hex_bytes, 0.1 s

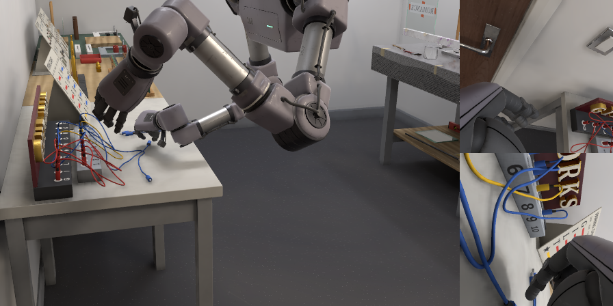R -275 617 1890, 0 69 73, -94 -26 24, 10, tips 15 29 125, 22 64 126, 5 44 74, -11 41 65, -27 38 59. L -210 280 1135, -1 46 89, 78 -55 29, 96, tips 15 12 123, 26 -105 124, 5 -106 125, -16 -106 122, -40 -102 103. Base. Camera 648, 0 34 94, 100 0 0

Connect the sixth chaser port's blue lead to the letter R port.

82D7EC83B800800800E60800800800800800800800800800800800800800800800800800800800800800000800800800800800800800800800800800800800800800800800800
